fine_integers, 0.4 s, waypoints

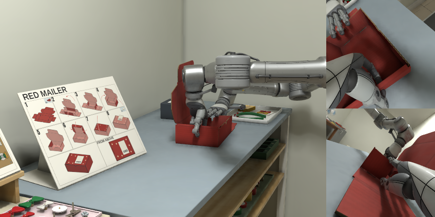R 611 -193 746, 7 54 -84, 8 83 55, 61, tips 26 88 116, 37 161 95, 6 170 106, -25 161 100. L 622 90 794, 2 44 -90, 6 90 44, 0, tips 18 -39 122, 21 -62 120, 7 -47 69, -11 -45 61. Camera 222 1728 1259, 30 -93 -21, -95 -31 0
61107,-19253,74571,1465,29636,8785,6084,2640,8841,11592,3729,16132,9518,606,16958,10563,-2496,16061,9973,62203,9049,79367,911,30574,7063,0,1770,-3871,12232,2080,-6182,12045,728,-4706,6936,-1075,-4516,6139

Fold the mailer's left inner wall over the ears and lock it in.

60953,-19324,73641,1527,29984,8331,5954,2655,8859,11589,3857,16136,9407,570,16958,10463,-2496,14661,11473,62210,9063,77464,937,30529,7193,0,1948,-5295,11666,2104,-5328,11742,666,-4787,6820,-1076,-4636,5999
